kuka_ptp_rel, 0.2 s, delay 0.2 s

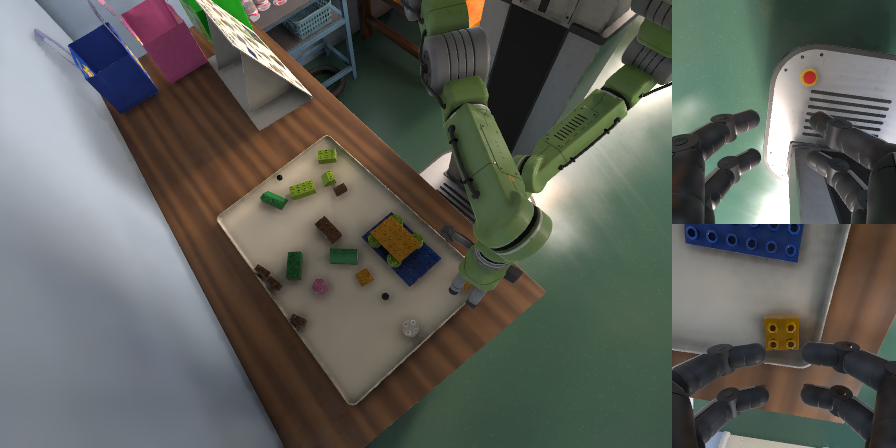R joints -57 33 34 27 142 115 8, 390 280 810, 0 0 -100, -98 -18 0, 24, tips 18 -20 130, 18 20 130, -18 20 130, -18 -20 130. L joints -7 -47 5 104 160 73 -97, 125 193 559, 0 0 -100, 11 -99 0, 40, tips 18 28 146, 18 -28 146, -18 -28 146, -18 28 146. Torso joints 664. Base. Camera 640 332 1516, -15 -43 -89, -77 62 -17

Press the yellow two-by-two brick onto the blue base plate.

R: PTP_REL {A1 0.10, A2 0.36, A3 -1.55, A4 0.05, A5 1.20, A6 -1.76, A7 0.80}
R: GRIP(24.5)
L: GRIP(40.1)
